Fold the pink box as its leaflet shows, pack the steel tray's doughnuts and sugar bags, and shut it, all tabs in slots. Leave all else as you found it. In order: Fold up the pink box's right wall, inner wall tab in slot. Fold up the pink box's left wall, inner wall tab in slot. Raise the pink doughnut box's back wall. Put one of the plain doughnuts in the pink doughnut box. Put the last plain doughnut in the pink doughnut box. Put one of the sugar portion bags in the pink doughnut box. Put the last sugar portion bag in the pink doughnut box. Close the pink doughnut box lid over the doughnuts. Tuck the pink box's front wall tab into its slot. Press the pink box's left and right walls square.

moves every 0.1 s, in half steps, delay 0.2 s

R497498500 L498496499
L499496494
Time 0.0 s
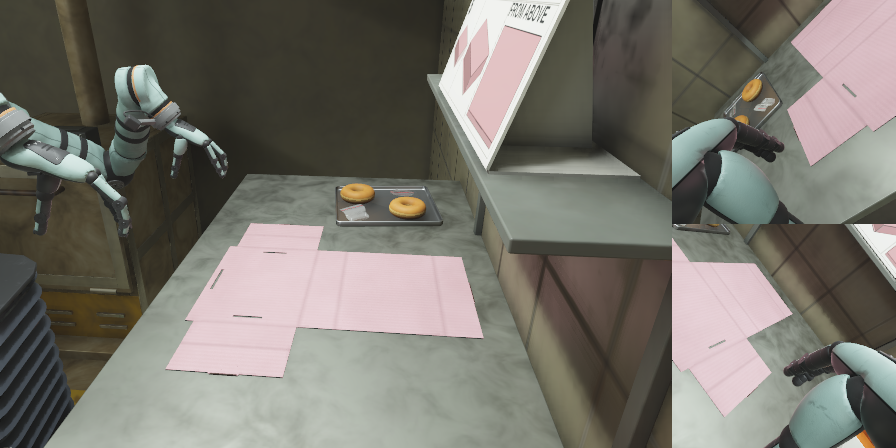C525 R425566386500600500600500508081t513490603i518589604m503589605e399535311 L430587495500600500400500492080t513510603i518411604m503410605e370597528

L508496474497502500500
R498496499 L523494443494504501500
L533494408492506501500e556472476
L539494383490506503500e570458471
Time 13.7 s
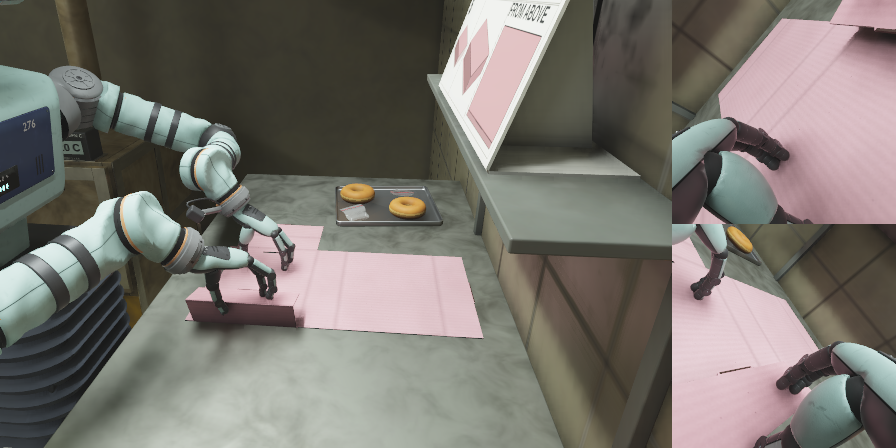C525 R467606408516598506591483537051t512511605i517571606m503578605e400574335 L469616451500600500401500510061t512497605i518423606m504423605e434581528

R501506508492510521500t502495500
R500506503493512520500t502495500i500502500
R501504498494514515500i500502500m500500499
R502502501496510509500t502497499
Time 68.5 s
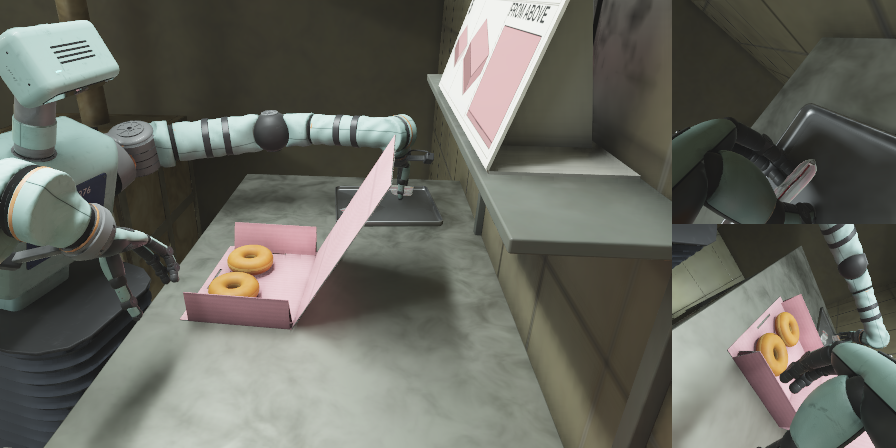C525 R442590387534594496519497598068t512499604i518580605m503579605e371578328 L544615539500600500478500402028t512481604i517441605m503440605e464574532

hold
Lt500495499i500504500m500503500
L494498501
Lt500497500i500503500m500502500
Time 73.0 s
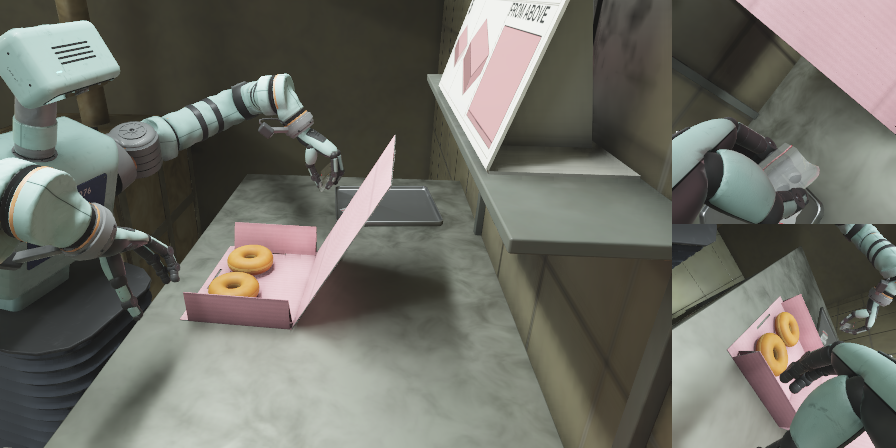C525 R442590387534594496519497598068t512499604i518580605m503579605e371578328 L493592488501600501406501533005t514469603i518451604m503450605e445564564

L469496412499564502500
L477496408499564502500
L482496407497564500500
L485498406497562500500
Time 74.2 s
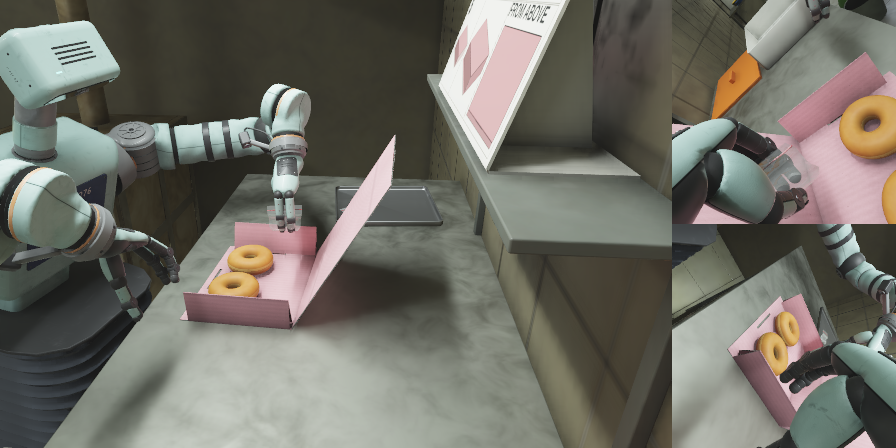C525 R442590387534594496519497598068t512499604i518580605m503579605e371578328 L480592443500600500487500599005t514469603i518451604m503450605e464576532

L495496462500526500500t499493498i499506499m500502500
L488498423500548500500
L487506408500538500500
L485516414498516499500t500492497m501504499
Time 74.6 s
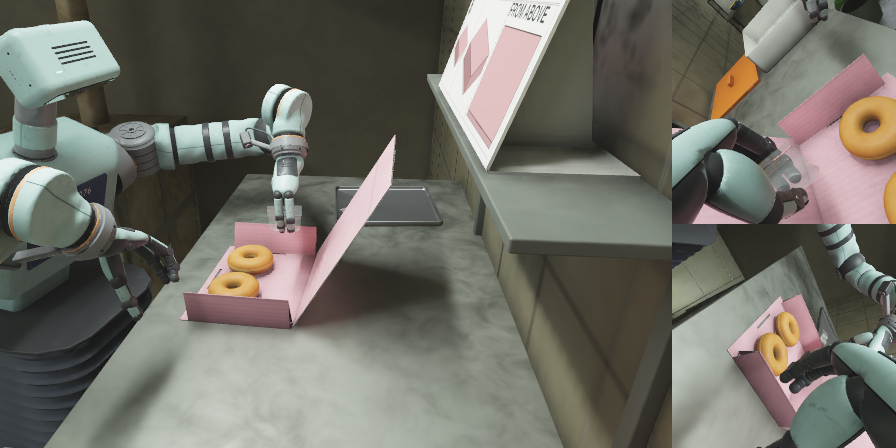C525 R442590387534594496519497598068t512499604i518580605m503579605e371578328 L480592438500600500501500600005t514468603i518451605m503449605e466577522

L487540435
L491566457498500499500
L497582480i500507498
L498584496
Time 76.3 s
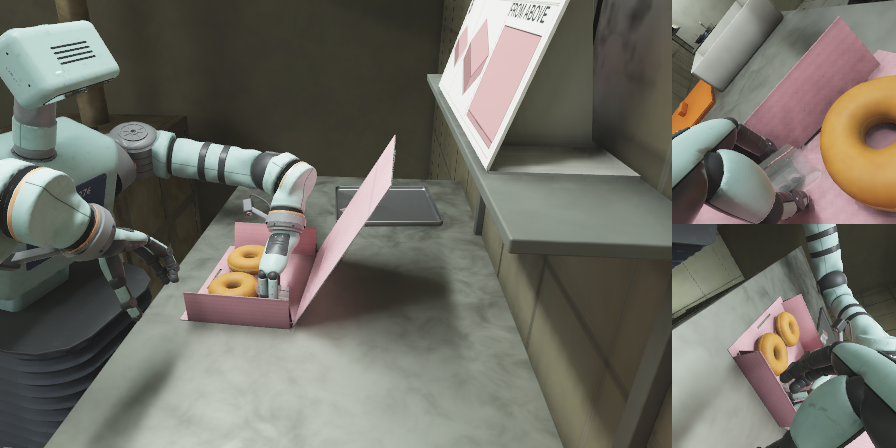C525 R442590386534594496519497598068t512499604i518580605m503579605e371578328 L477616420500600500513500599009t513470604i518450606m504448606e466592511

L499498512t500516501i499483499m500487500
L498498510t500519501i499476498m500486500
L499496509t500515501i499477498m499484500
L500490514i500491499m499486499
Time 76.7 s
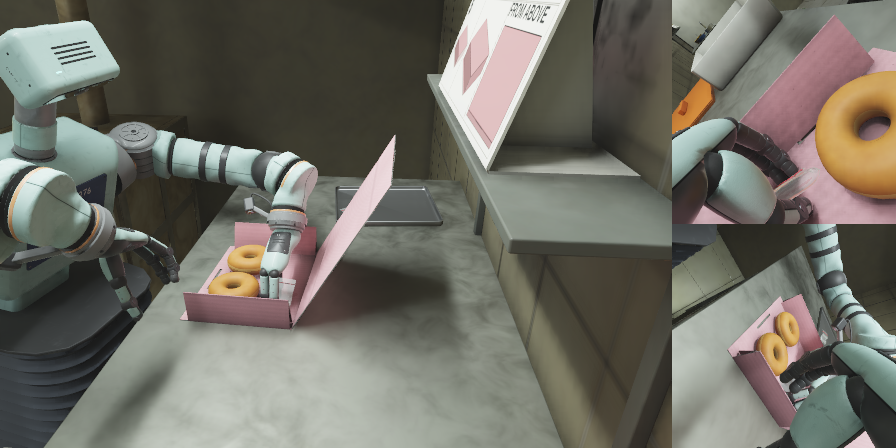C525 R442590387534594496519497598068t512499604i518580605m503579605e371578328 L477616422500600500513500599032t513482604i518436605m504438605e466592513

L501482520i501502501m499490499
L501468520m500499500
L500454517t500503500i500502502m500501501
L498436513i500500501
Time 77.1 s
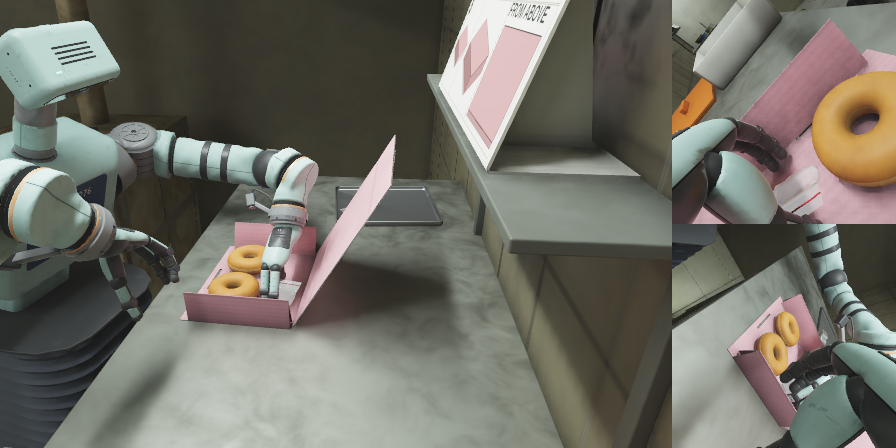C525 R442590386534594496519497598068t512499604i518580605m503579605e371578328 L478614425500600500513500599057t513494605i518424604m503423604e466590516

L501422516500498500500
L504418542500490500500
L507428576500480500500
L511454603500474500500
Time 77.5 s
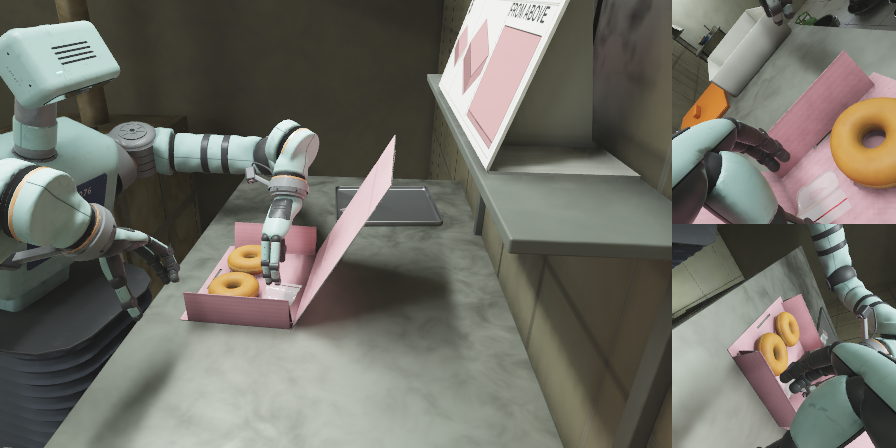C525 R442590386534594496519497598068t512499604i518580605m503579605e371578328 L478600429500600500511500599059t513496605i518425606m503424605e466580520

L512480618502474501500
L514496622502474501500
L517498622502474501500
L520498621502474501500
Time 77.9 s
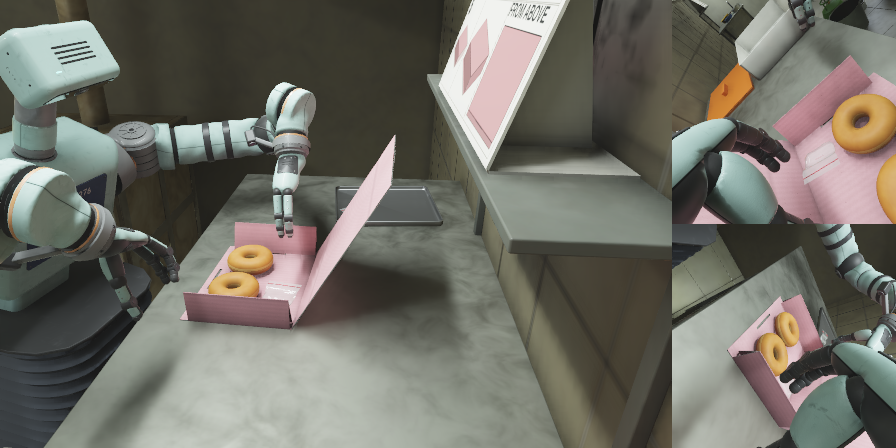C525 R442590387534594496519497598068t512499604i518580605m503579605e371578328 L481591451501600500492500600059t513496605i518425606m503424605e461576542

L524500619500476503500
L537500614502476501500
L554498607502474501500
L570498598502474501500
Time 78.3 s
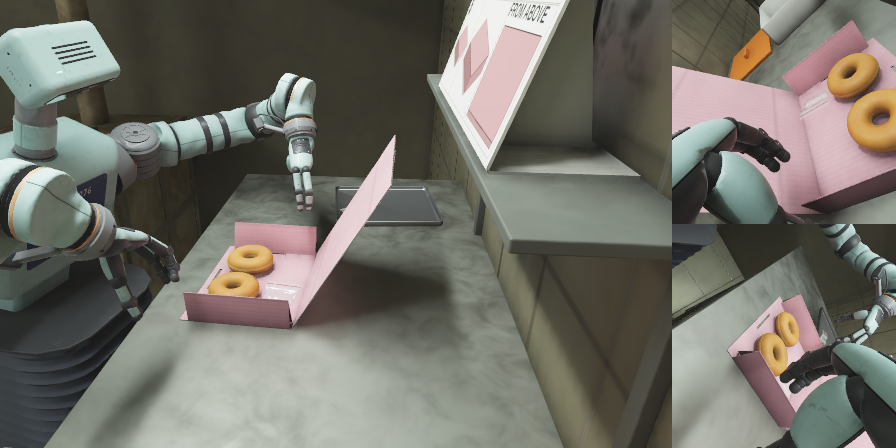C525 R442590387534594496519497598068t512499604i518580605m503579605e371578328 L487591477500600499474501596059t513496605i518425606m503424605e449573562

L580502588502474501500
L585510584501474498500
L580520578501474498500
L554538552503482500500
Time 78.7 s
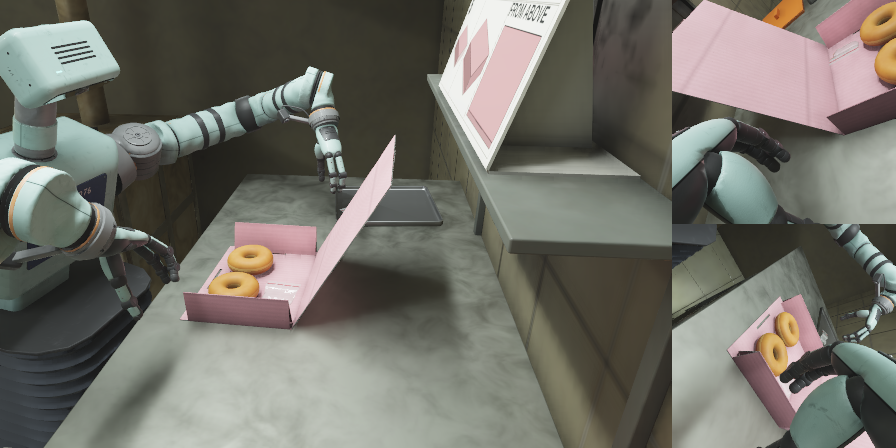C525 R442590387534594496519497598068t512499604i518580605m503579605e371578328 L503592498499600499455500589059t513496605i518425606m503424605e445573567

L526548526
L509534511501498498500
L500510503501498498500
hold
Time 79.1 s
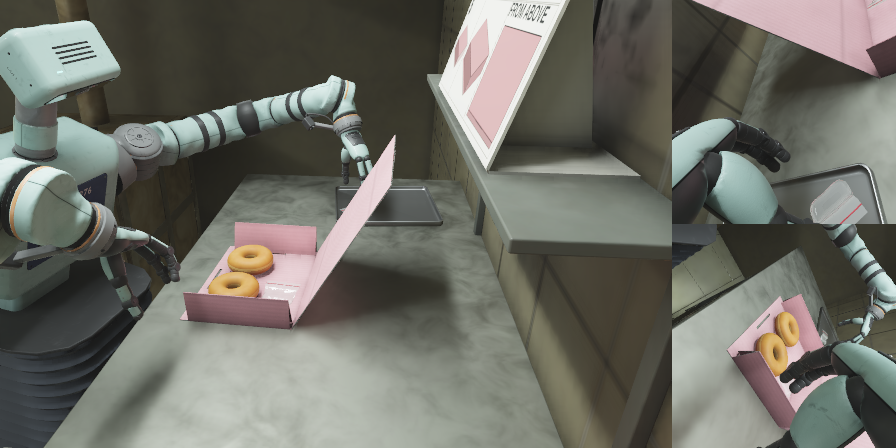C525 R442590387534594496519497598068t512499604i518580605m503579605e371578328 L514600507499600500446500584059t513496605i518425606m503424605e445576567

hold
hold
hold
hold
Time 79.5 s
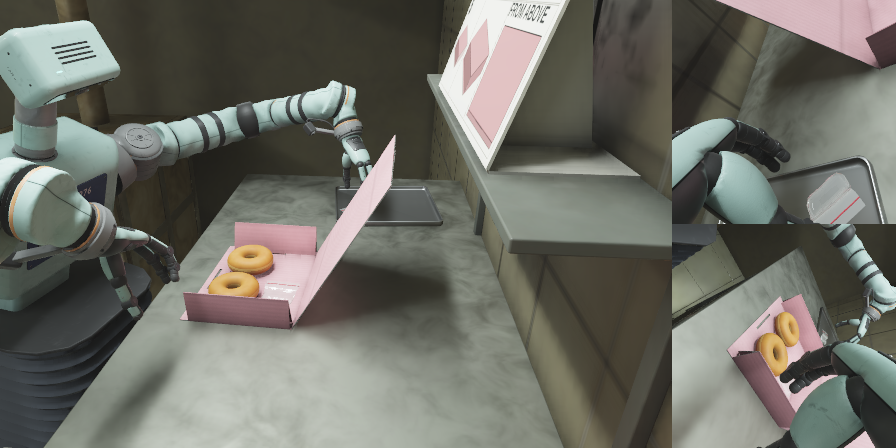C525 R442590387534594496519497598068t512499604i518580605m503579605e371578328 L514601507500600500446500584059t513496605i518425606m503424605e445576567

L497496498
hold
hold
hold
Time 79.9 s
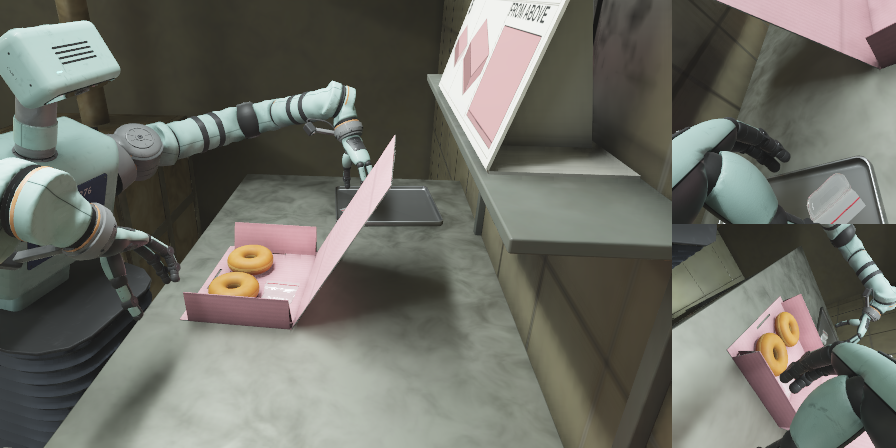C525 R442590387534594496519497598068t512499604i518580605m503579605e371578328 L514601507500600500446500584059t513496605i518425606m503424605e445576567

hold
L497522500t500499500i500501500m500501500
L497544500t500497500
L497552500t500499500
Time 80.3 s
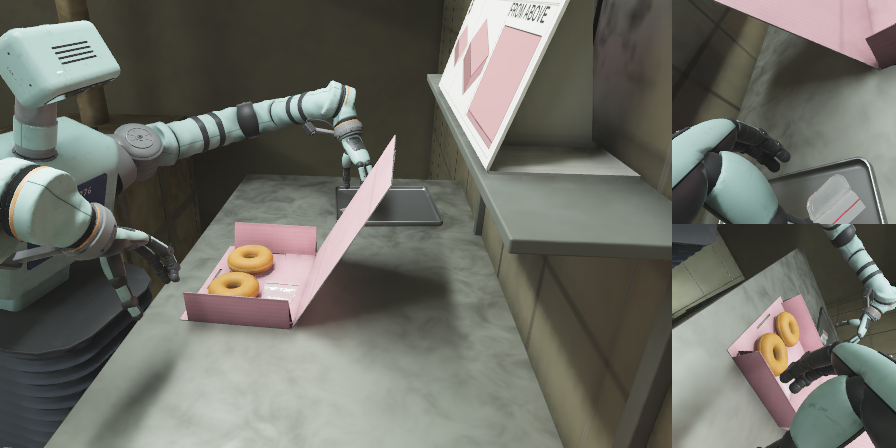C525 R442590387534594496519497598068t512499604i518580605m503579605e371578328 L514601507500600500446500584059t513496605i518425606m503424605e445577567

L497550500t500498500i500501500m500501500
L496540502t500499500m500502500
L496526502t500494500i500506500m500508500
L497510500t500490500i500511500m500512500
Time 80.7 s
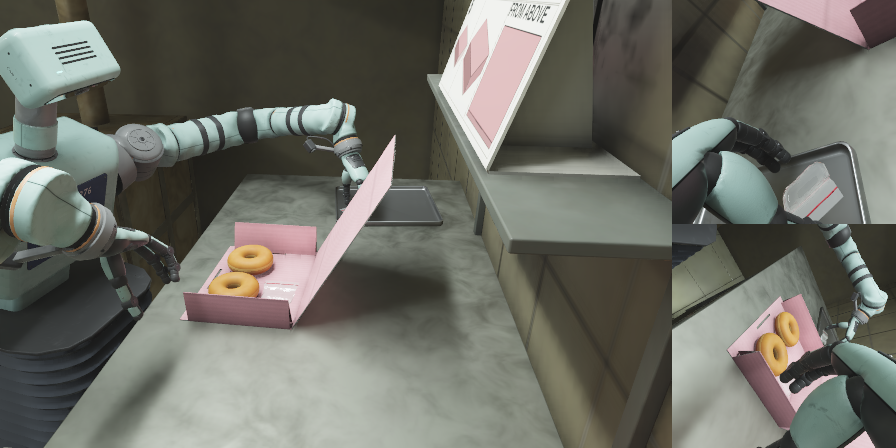C525 R442590387534594496519497598068t512499604i518580605m503579605e371578328 L514613507500600500446500584056t513494605i518426606m503425605e443581569

Lt499490500i500510500m500512500
Lt499490500i500511500m500512500
L499500502500500500500t500497500i500513500m500507500
Lt500500499i500502499m500501499
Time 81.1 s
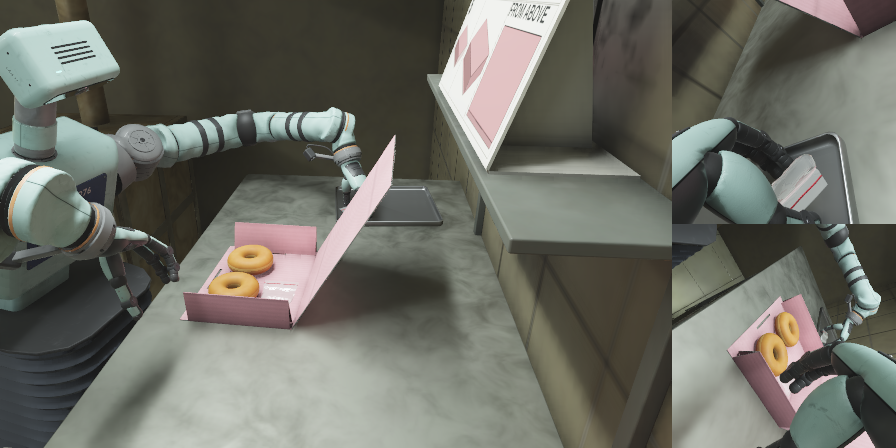C525 R442590387534594496519497598068t512499604i518580605m503579605e371578328 L514615507500600500446500584037t513486605i518435606m503436606e443582569

Lt501493498i500505498m500503499
Lt501488498i500507498m500505499
Lt501487498
hold
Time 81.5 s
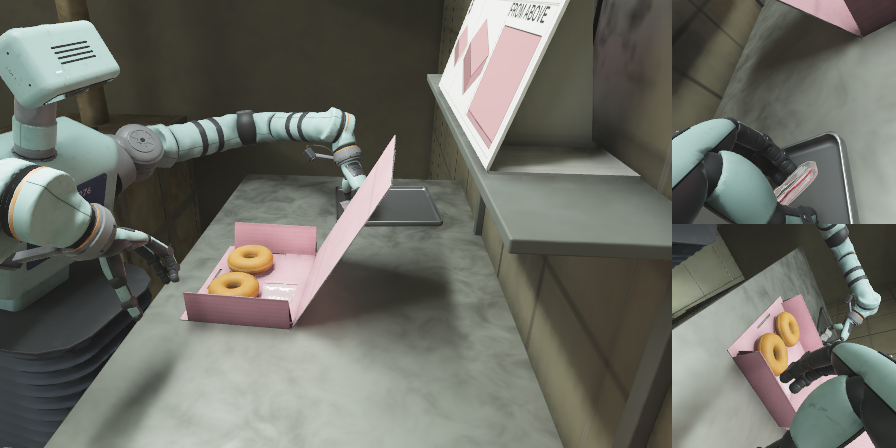C525 R442590387534594496519497598068t512499604i518580605m503579605e371578328 L514616507500600500446500584026t513482604i518443605m503442605e443582569

Lt500494499i500504500m500503500
Li500503499
Lt500497499i500504499m500503499
Lt500496499i499504499m500503499
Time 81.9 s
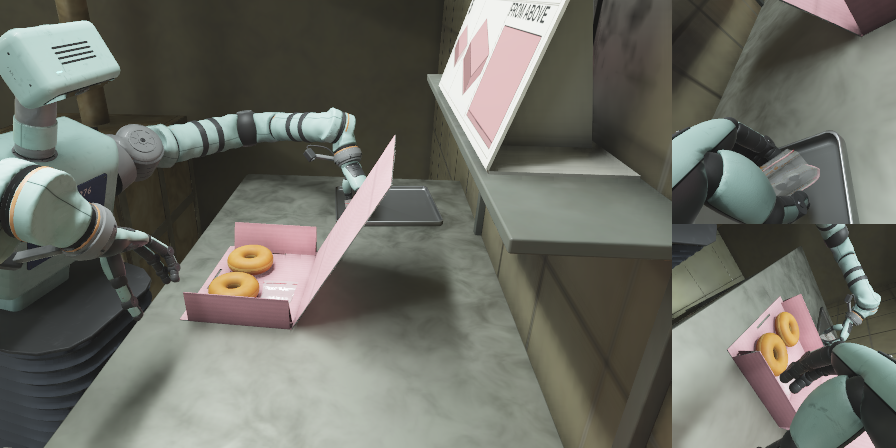C525 R442590387534594496519497598068t512499604i518580605m503579605e371578328 L514616507500600500446500584010t514471603i518449604m503447604e443582569

Lm500503500
hold
Lt500495499i500504499
hold
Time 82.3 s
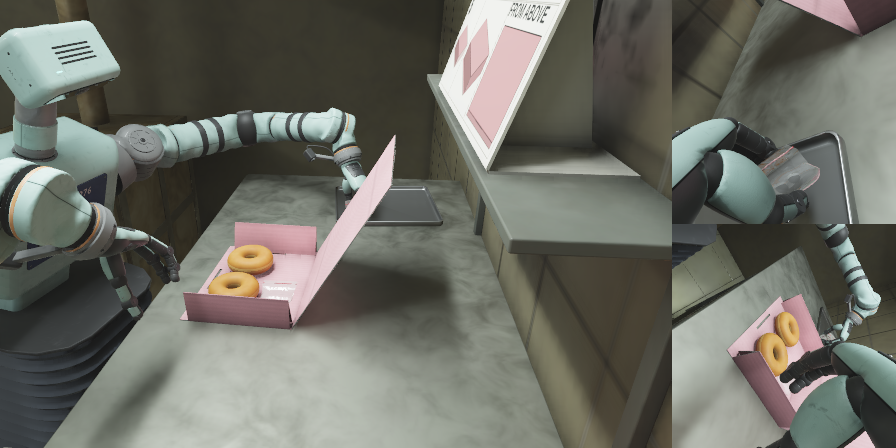C525 R442590387534594496519497598068t512499604i518580605m503579605e371578328 L514616507500600500446500584008t514470603i517451604m503449604e443582569

Lt500495499m500502500
Lt500494499i500505499
hold
Lt500494498m500503499
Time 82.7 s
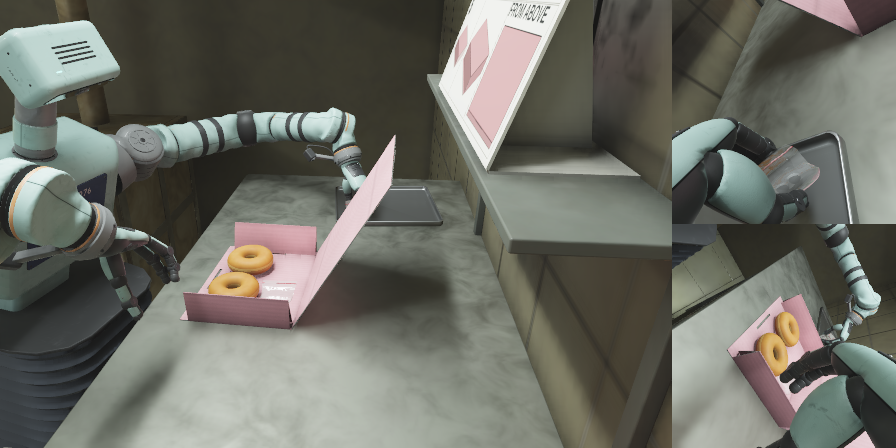C525 R442590387534594496519497598068t512499604i518580605m503579605e371578328 L514616507500600500446500584007t514470603i517451604m503450605e443582569

L497496500t500493498i500506498m500504499
L497488500
L497472500
L497452500
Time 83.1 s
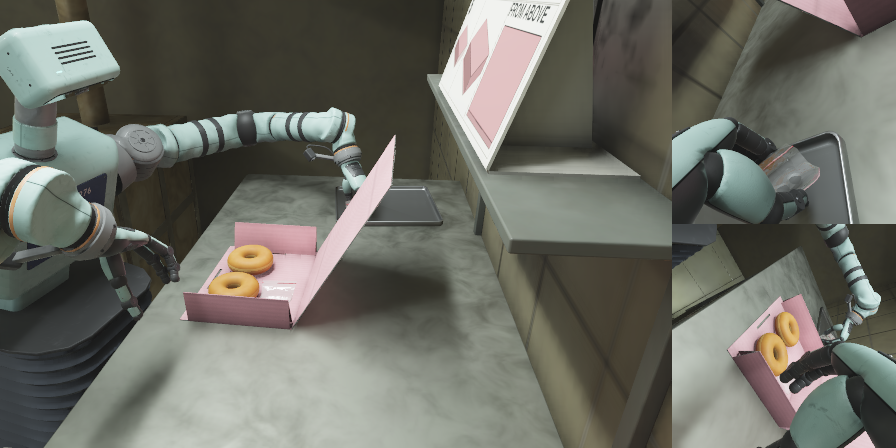C525 R442590387534594496519497598068t512499604i518580605m503579605e371578328 L514615507500600500446500584006t514469603i518452605m503450605e443582569

L497434500
L498420499
L497418500
L497446500
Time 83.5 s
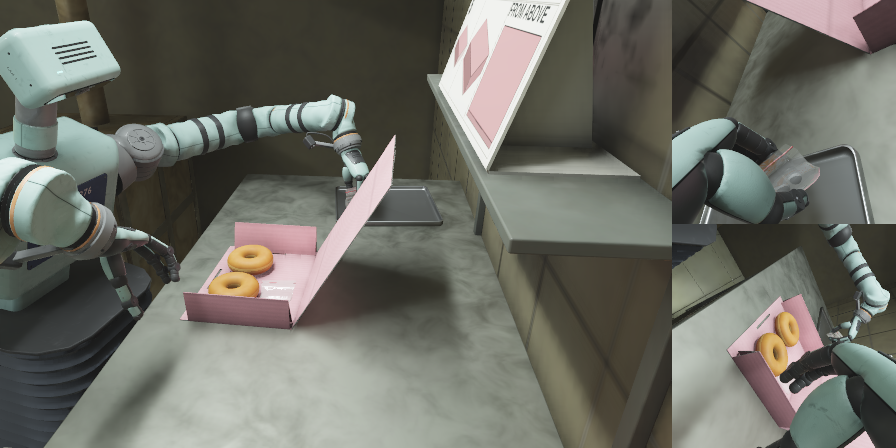C525 R442590387534594496519497598068t512499604i518580605m503579605e371578328 L514604507500600500446500584005t514469603i518452605m503451605e444577568

hold
hold
hold
L497496500
